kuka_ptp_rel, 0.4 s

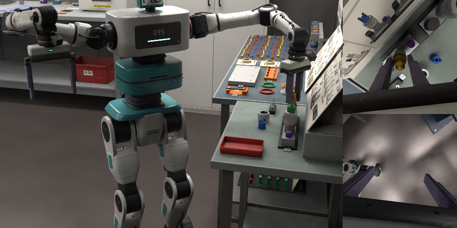R joints 11 105 5 103 109 -102 14, 342 -487 246, 0 0 -100, 0 -100 0, 128. L joints 112 64 -117 86 99 -84 29, 483 436 112, 1 1 -100, 17 -99 0, 39. Torso joints 386. Base. Camera 1883 -815 771, -83 42 -37, 45 89 -1

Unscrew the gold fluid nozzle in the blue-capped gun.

R: PTP_REL {A1 -0.04, A2 -0.07, A3 -0.06, A4 0.06, A5 -0.09, A6 0.09, A7 0.03}
L: PTP_REL {A1 -2.20, A2 0.21, A3 2.68, A4 -0.39, A5 -0.74, A6 -0.78, A7 -48.40}
SET_torso({t1 0.9})
